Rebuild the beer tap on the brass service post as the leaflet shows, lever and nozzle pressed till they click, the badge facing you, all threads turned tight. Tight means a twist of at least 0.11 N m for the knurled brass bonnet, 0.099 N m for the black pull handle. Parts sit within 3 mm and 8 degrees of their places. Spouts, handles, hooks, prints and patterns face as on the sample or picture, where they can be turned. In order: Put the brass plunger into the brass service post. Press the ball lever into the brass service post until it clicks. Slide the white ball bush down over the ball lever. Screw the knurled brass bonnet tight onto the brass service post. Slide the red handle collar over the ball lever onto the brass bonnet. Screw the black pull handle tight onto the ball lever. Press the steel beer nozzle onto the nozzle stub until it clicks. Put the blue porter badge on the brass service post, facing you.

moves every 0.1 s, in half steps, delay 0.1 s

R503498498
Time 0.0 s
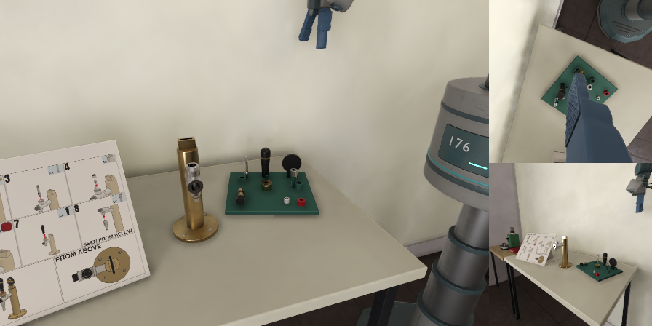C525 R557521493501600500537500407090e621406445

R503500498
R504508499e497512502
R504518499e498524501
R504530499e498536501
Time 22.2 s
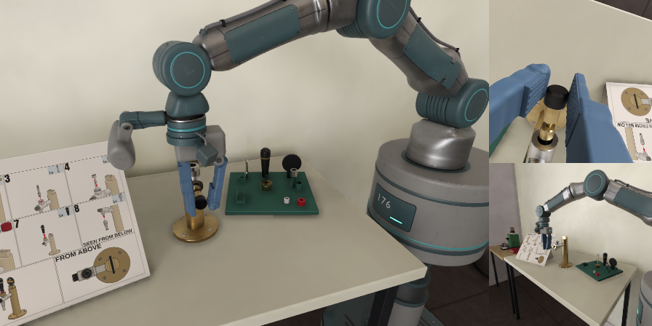C525 R473582361500600500404500472023e557495401

R499496511
R501498507
hold
hold
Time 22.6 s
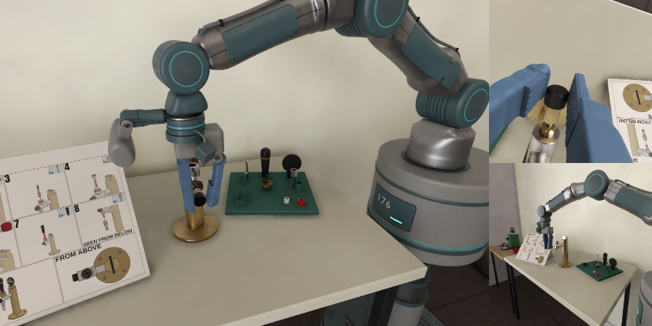C525 R472582362500600500404500472023e557495402

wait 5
R500498510
R497498522
R495496529
R494498528
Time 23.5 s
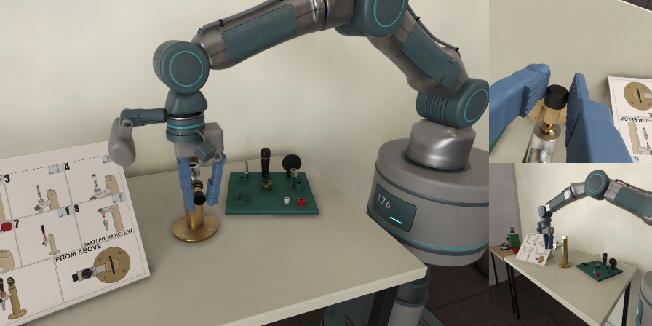C525 R472582365500600500404500472023e556495404

R494498528
R496498527
R497498522
R497498518
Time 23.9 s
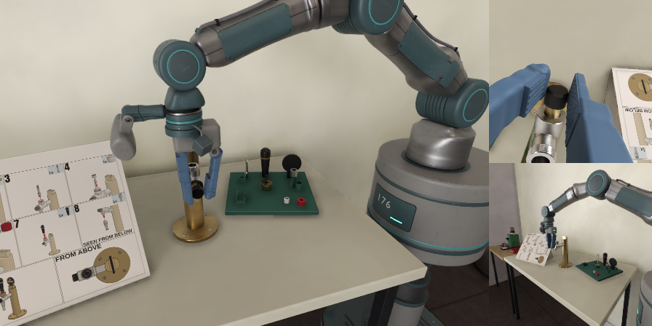C525 R470582370500600500404500472023e556494406

R498498514
R499498511
hold
R502498506
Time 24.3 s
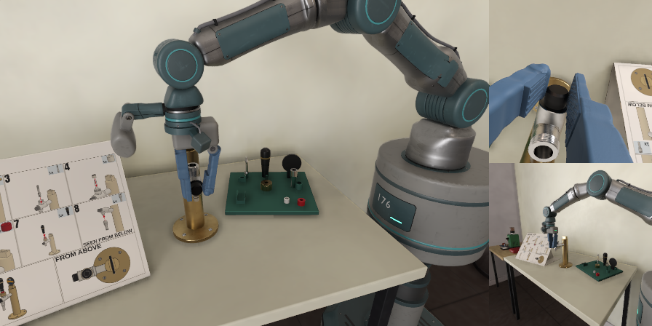C525 R469582372500600500404500472023e555494407

hold
hold
R502498503
R504498502500500500513
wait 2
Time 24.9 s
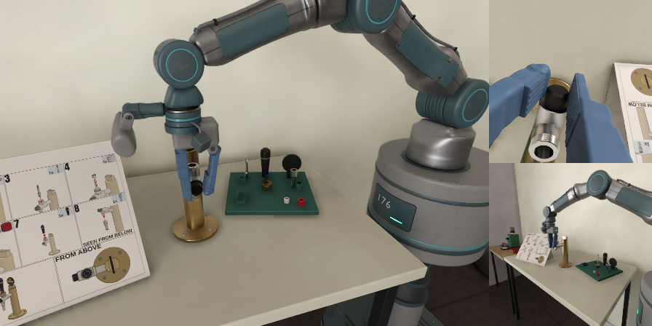C525 R469582372500600499404500472036e556494407

hold
hold
R501496502
R498498501
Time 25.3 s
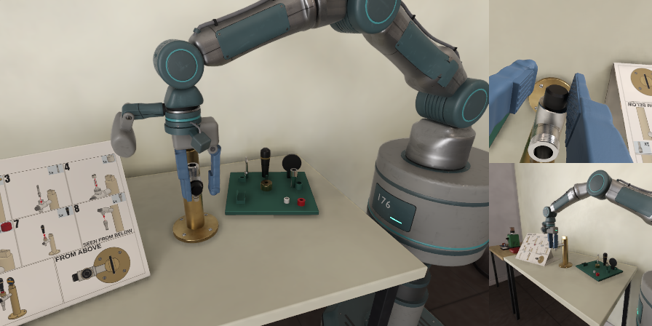C525 R469582372500600500404500472036e555494407

hold
R500498500
hold
hold
R505474496
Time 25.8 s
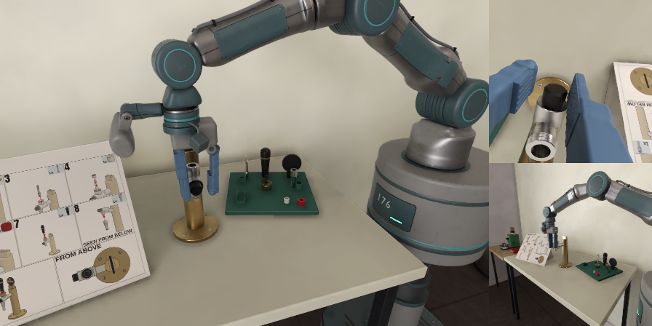C525 R469582372500600500404500472036e555495407

R508448494500500500484
R517420505500496500500
R526414526500488500500
R530440563500470500500
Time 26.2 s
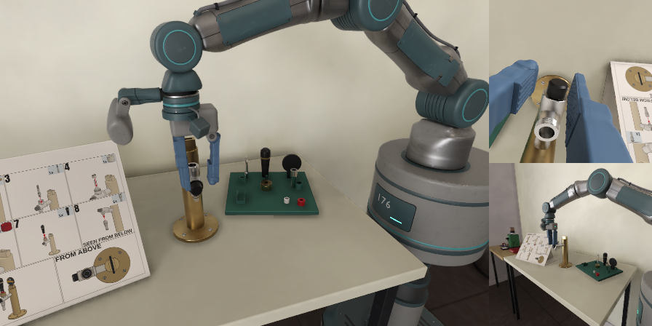C525 R470570372500600500405500470020e559488409

R535482595500454500500
R534518613500450500500
R535532618501454502500
R535538618501456502500
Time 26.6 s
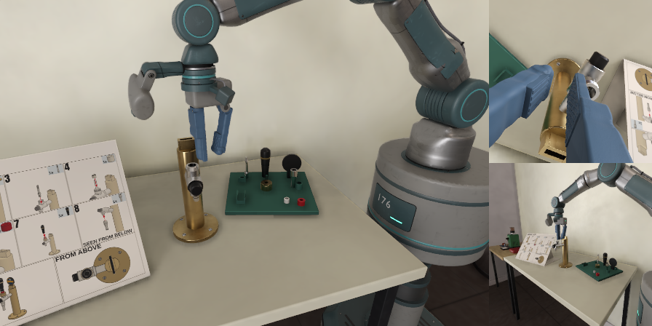C525 R477568392500600499419499442020e566477420

R534536616500456500500
R534536616502456499500
R534538616503456500500
R535538615503456500500
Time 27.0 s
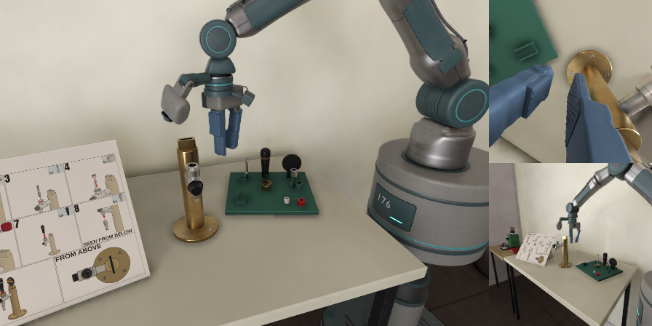C525 R484577417500600499441499419020e570471431

R534536616503456500500
R534538616503456500500
R535538615502456499500
R534536611502456499500
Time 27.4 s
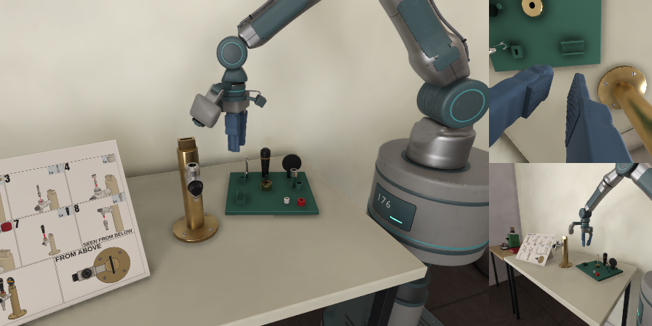C525 R491585441500600499470499405020e572470441

R532534605501458502500
R527534586501464502500
R521536565503470500500
R511538537503476500500
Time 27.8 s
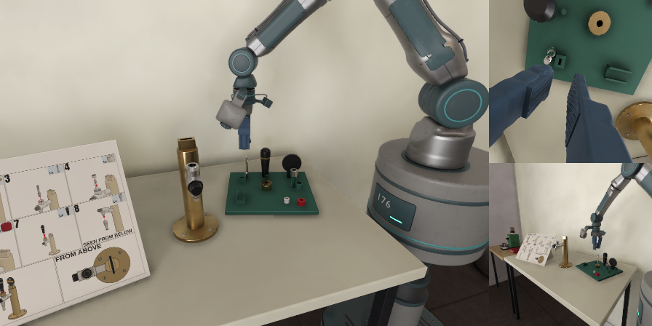C525 R497593462500600499498499400020e571471450

R506534513503484500500
R504518502502492499500
hold
hold
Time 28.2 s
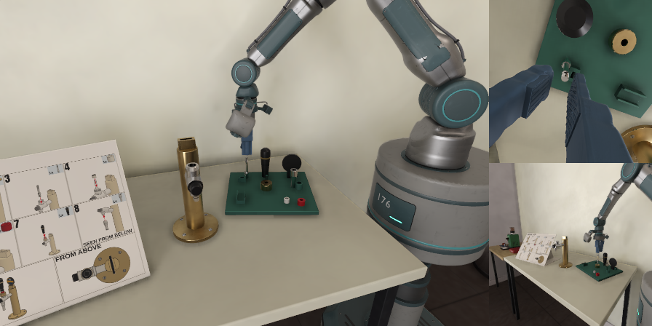C525 R498599465500600500509500400020e569473451

hold
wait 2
R502498496
hold
hold
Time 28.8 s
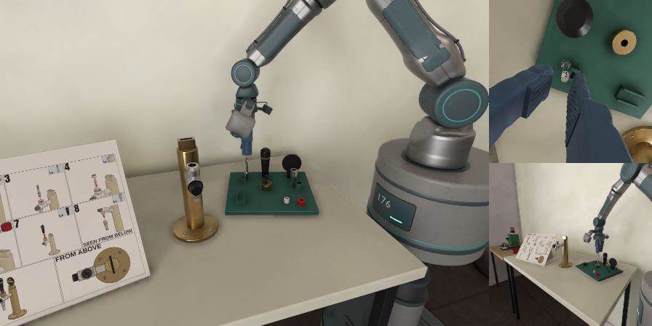C525 R498599465501600500509500400020e569473451

hold
R502518499501500502495
R502540499
R504550499
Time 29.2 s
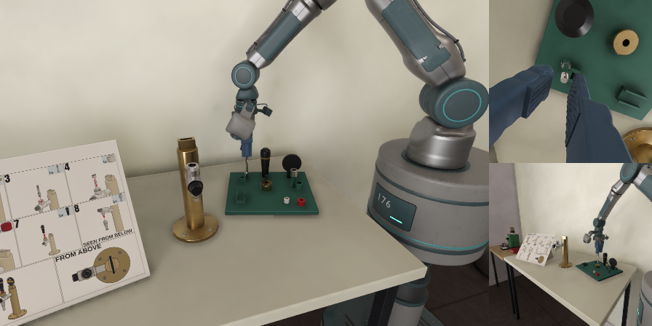C525 R498604465500600500509500400015e567475451

R503546500
R503536500
R503526500
R503512500
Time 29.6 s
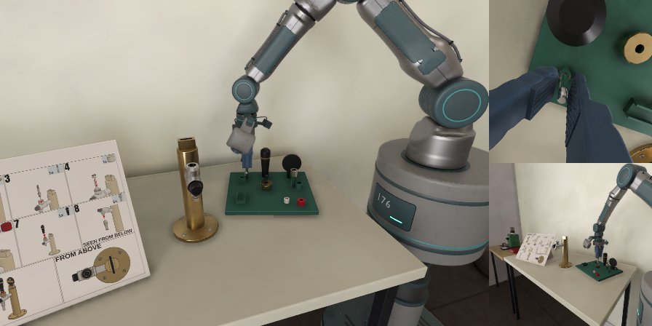C525 R498612465500600500509500400015e563479452

hold
hold
hold
R503496500500500500485
R501496502
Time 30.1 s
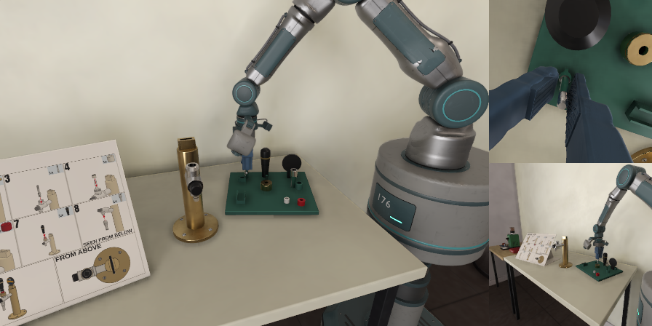C525 R498613465500600500509500400015e563479453

hold
hold
hold
hold
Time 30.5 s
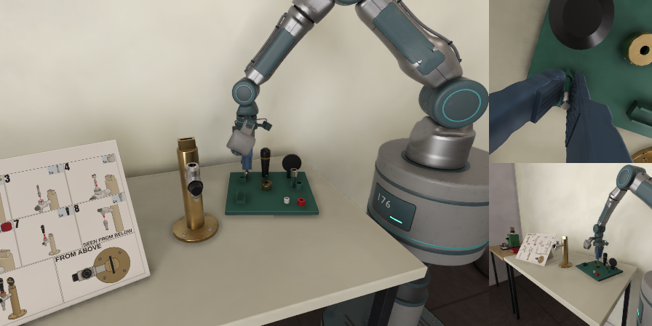C525 R498613465500600500509500400007e563479453

hold
R503474498
R502446496
R498412484
R492394471
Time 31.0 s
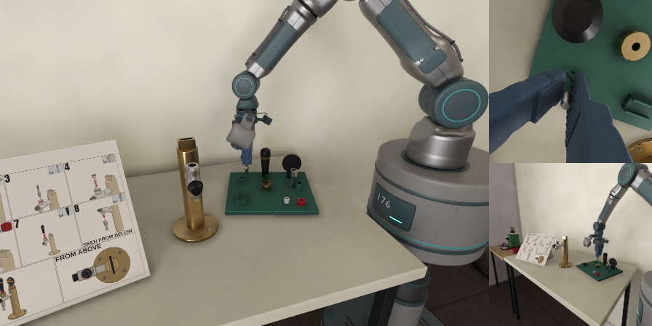C525 R497603464500600500509500400007e567474451

R483392447500496500500
R476404425499492498500
R468422405499490498500
R464436393498492501500
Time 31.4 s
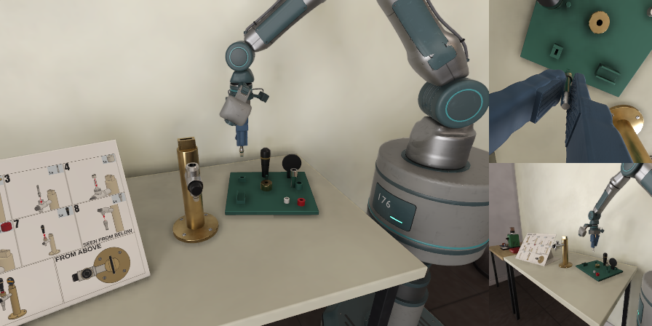C525 R492583450500600500513500401007e573469443

R464448388498492501500
R463450386498490501500
R461450387499490498500
R461450387497492500500
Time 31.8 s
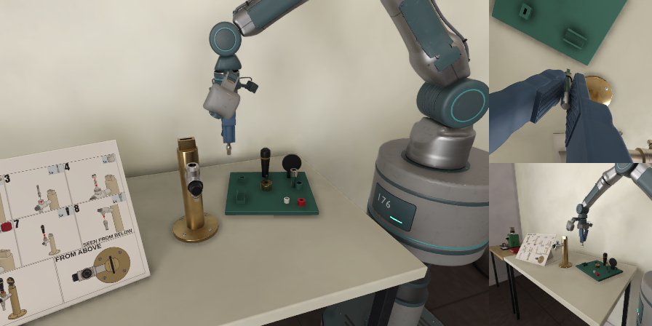C525 R482571424500600500520500402007e571471433

R463450386498492501500
R463450386498490501500
R463450386498490501500
R464454391498492501500
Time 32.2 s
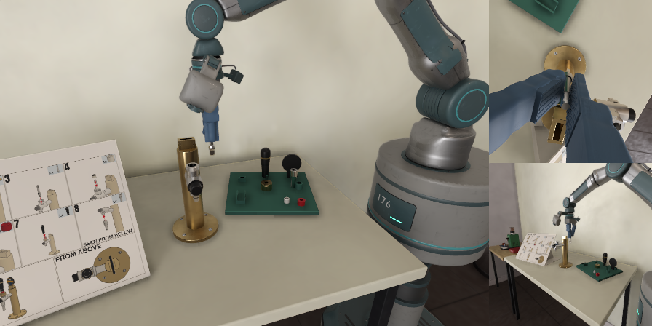C525 R475562403500600500526500403007e565477423

R468458402498492501500
R474464419
R481476441498496501500
R487486462500496500500
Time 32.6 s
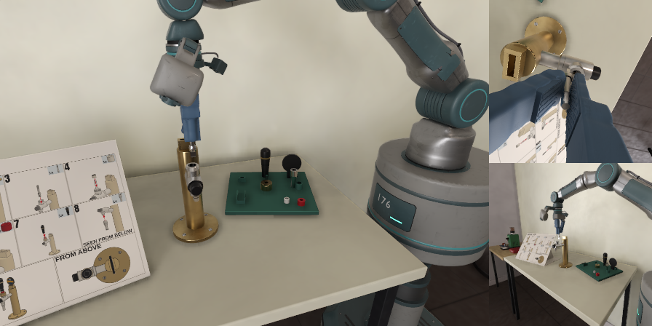C525 R468556385500600500530500405007e559486414

R495494481
hold
hold
hold
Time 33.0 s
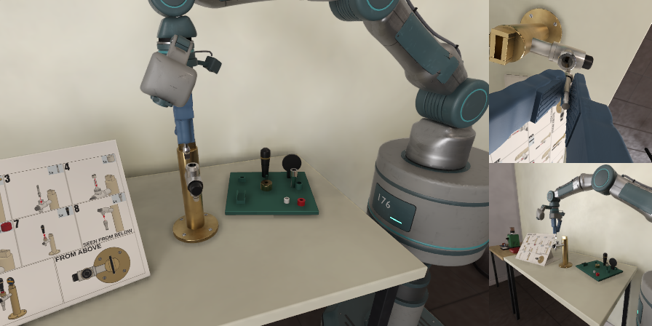C525 R467555382500600500531500405007e558488413

hold
hold
R502498503
hold
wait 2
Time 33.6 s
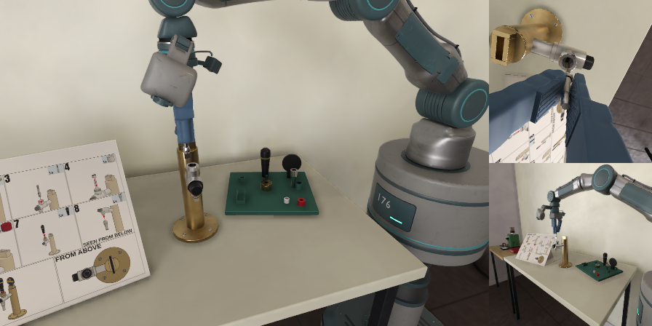C525 R467555383500600500531500405007e558488413

R509510505
R515524509
R513528507498500501500
R507524502
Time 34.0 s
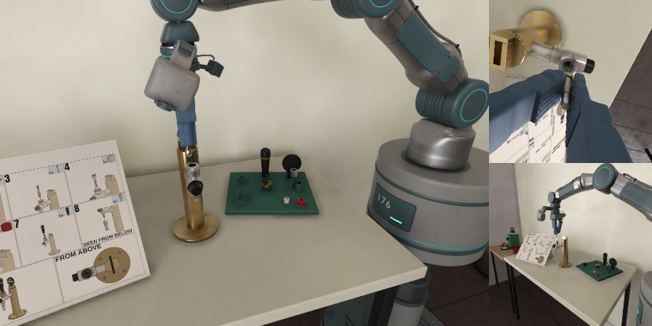C525 R469559384500600500531500405007e559486414

R503520500
R503520500
R504520502
R503518500
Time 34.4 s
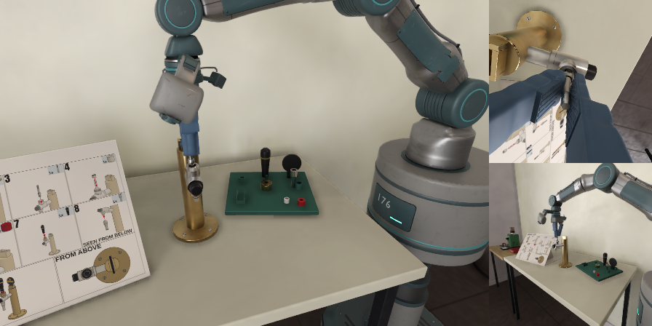C525 R469564384500600499531500405007e559486414

R503512500
hold
hold
R503510500
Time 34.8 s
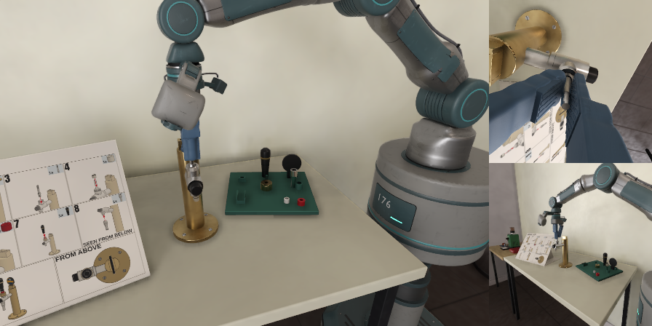C525 R469565384499600499531500405007e559486414

R503516500
R503522500
R503526500
R503524500
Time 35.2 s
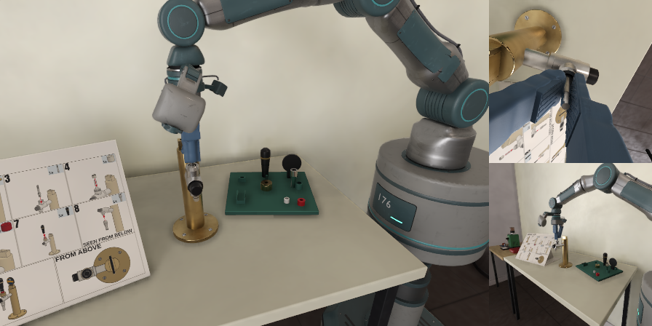C525 R469566384499600499531500405007e559487414

R503530500
R503534500
R503538500
R503538500
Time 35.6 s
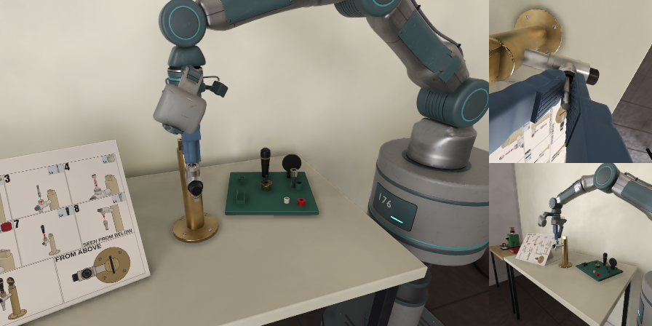C525 R469567384498600499531500405007e558487414

R503538500
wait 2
R504520502
R504512502
R504502502
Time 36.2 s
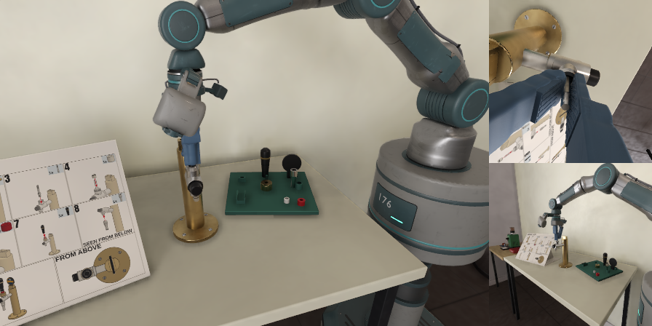C525 R469568384499600500531500405007e558487413

R504496502
R504494502
hold
hold
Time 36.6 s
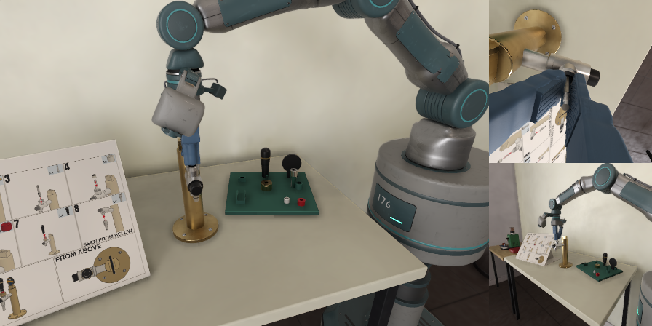C525 R469568384500600499531500405007e559487414

R504496502
R504498502500500500512
hold
hold
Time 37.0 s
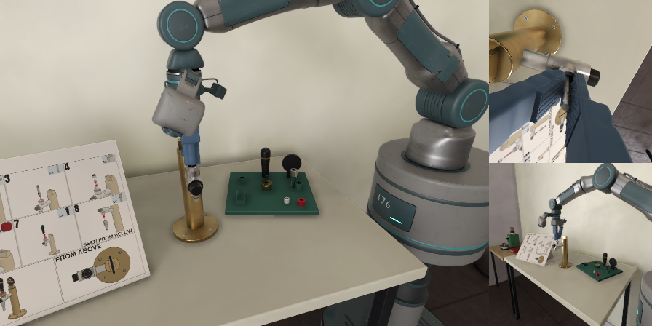C525 R469568384499600499531500405013e559487414

R503498500
hold
R503498498
R505498496
R505498496
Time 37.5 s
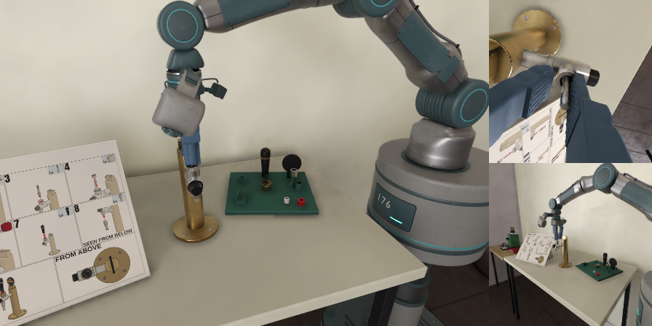C525 R469568383500600499531500405019e559487413

hold
hold
hold
R511484501500500500505
R524476501
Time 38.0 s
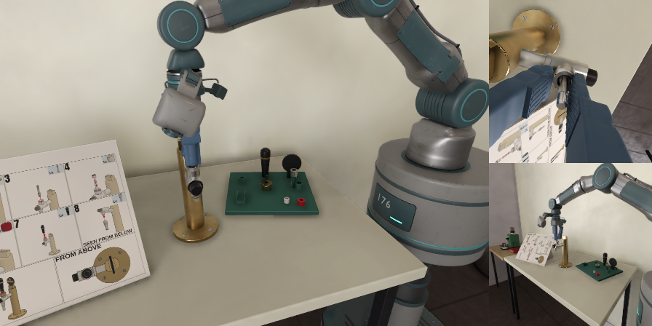C525 R469568383500600499531500405019e559486413

R554494503
R580526508
R594548528499504498500
R595556549497510500500
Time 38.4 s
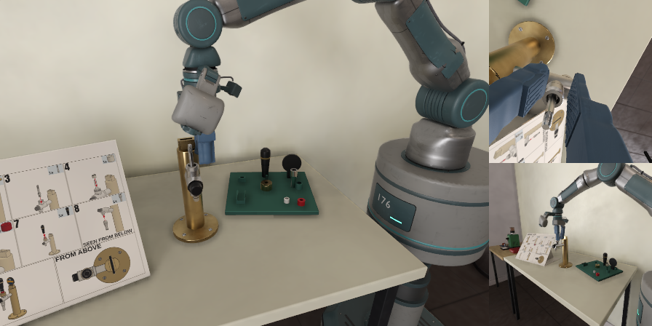C525 R482570384499600499531500405024e569475416

R588560568496514498500
R582562578495516497500
R578562581495516497500
R579560583494514499500
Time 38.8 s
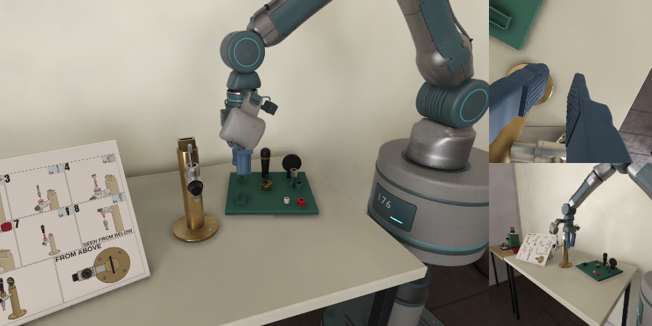C525 R500583399500600496521496402024e578467424

R580560582494514499500
R579560580496516498500
R575558575496516498500
R568552569496514498500
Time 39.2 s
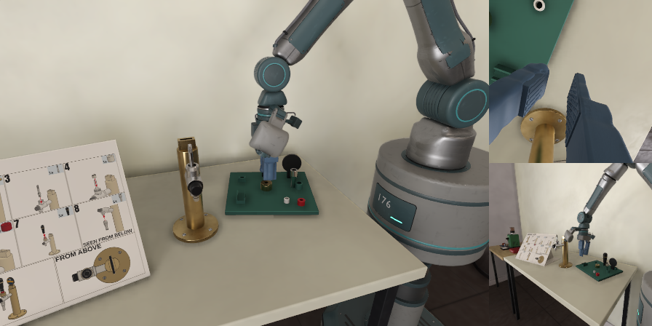C525 R516596415500600491510491401024e582463432

R555544556497510500500
R542538540499508498500
R527532524
R513528510
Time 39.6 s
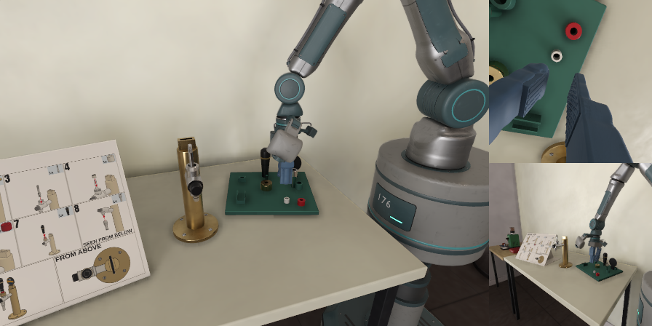C525 R526606426500599488503488401024e580464436

R505516503
hold
hold
hold
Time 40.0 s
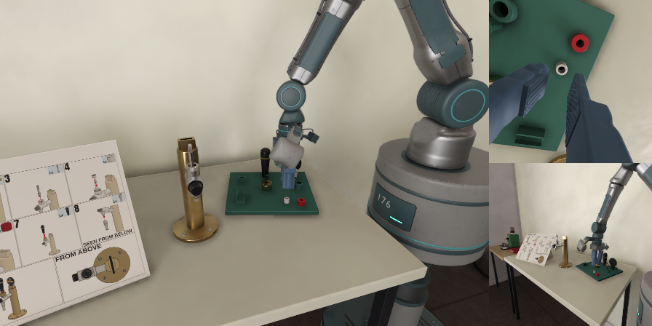C525 R527609427500599489503489401024e579465436

hold
R502498499
R502498496
hold
hold
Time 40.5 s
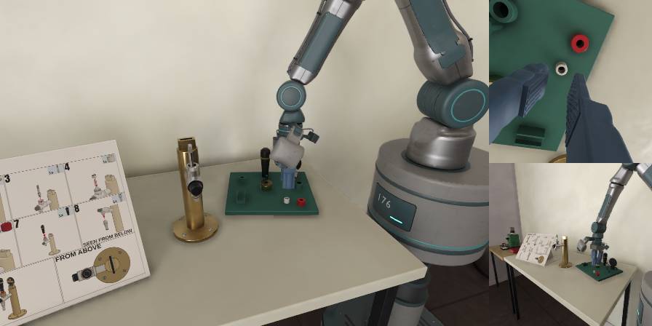C525 R527609427500599489503489401024e579465436

hold
R502522499500500500495
R502546499
R502554499
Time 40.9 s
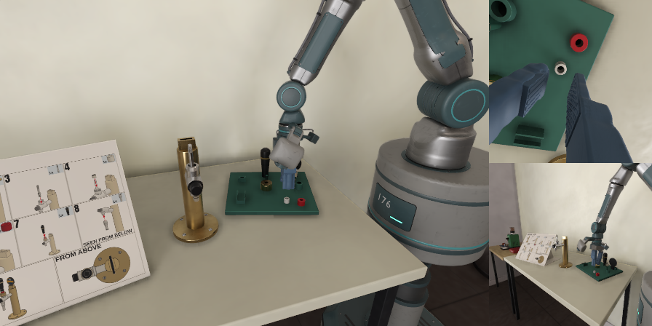C525 R527614426501599489503489401024e575468436

R502544499
R504532499
R504522499
R503514500
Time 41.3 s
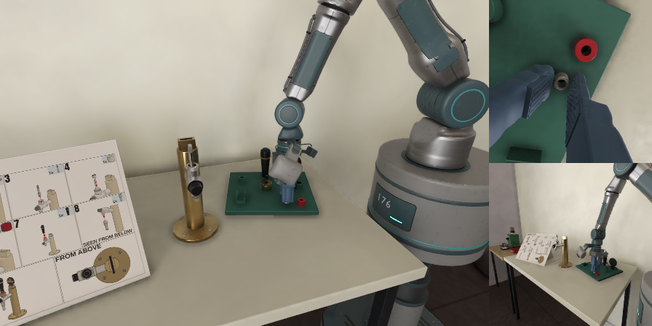C525 R527621426501599489503489401019e569472436

R502510499
hold
hold
R503504500501500502492
